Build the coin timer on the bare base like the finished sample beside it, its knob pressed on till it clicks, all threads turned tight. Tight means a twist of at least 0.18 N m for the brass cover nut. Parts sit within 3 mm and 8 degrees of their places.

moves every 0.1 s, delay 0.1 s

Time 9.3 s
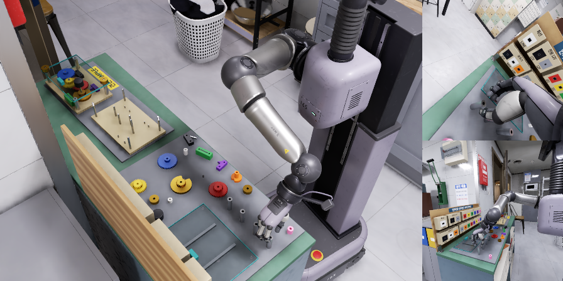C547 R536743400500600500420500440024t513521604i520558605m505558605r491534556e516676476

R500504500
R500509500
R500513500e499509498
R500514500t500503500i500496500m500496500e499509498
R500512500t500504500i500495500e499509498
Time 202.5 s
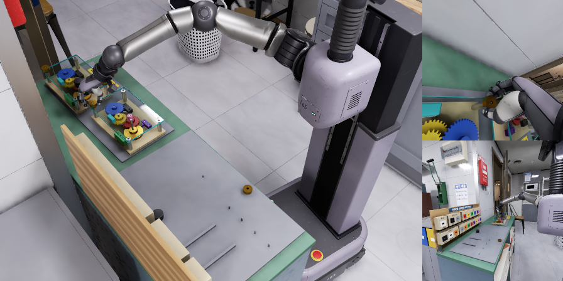C547 R403741520500600500400500503019t509524603i520553605m505558605r492534550e495677544

Rt508522492i498490497m499487495r500501498
hold
Rt509522492r500501499
Rr500501499
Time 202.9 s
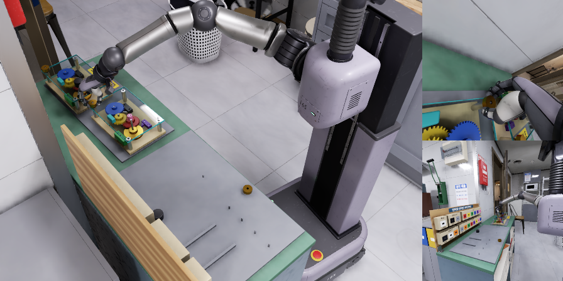C547 R403741520500600500400500510018t509524604i521553605m505558605r492535548e495675542

hold
R501498502500510500500
R501498502500529499500e496501477
R501498502500539500500
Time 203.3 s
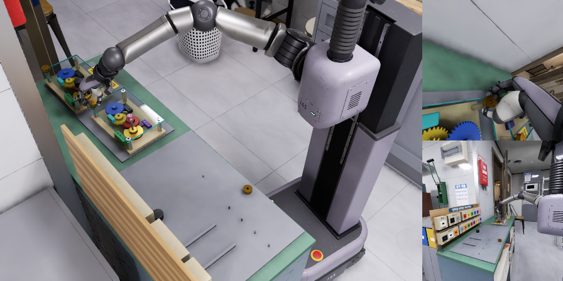C547 R403741520500600500401500514018t511524604i521553605m505558605r492536547e495675542

R501498502500536500500
R502498502501524501500t509522491i497490496r500501499
hold
R502498502500506500500
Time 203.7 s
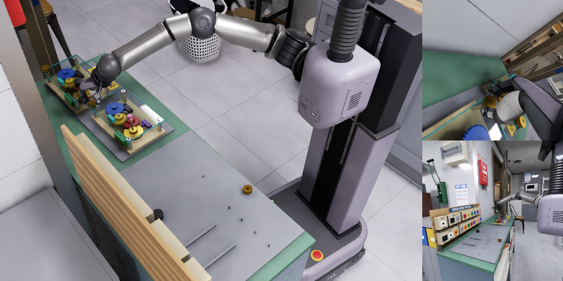C547 R402741520500600500412500547018t510524604i521553605m504557605r492536547e493675533

hold
hold
Rt511522492
hold
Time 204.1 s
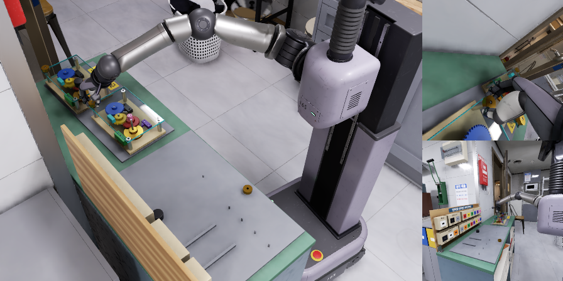C547 R402741520500600500413500549018t510524603i521553605m504557605r492537546e493676532

R502498502500505500500
R502498502500514500500
R502498502500520500500
R502498502500520499500
